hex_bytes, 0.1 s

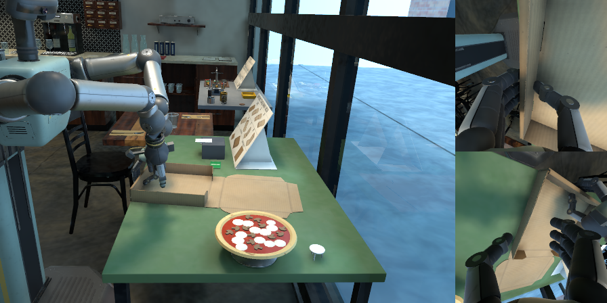R -211 530 1128, 1 93 36, -37 -34 87, 64, tips 0 -41 145, 23 40 147, 0 40 147, -23 40 146. L -310 634 1292, -35 94 -6, 94 34 -7, 5, tips 0 11 143, 23 -11 145, 0 -11 146, -23 -12 146. Base. Camera 1459, 2 36 93, 100 -4 0

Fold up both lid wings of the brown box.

76E7BA80C7F17B18477D18008008008008008008008008008008008007D575E83D8007F67DCFFF8007FD812800800800800810804800800800800800800
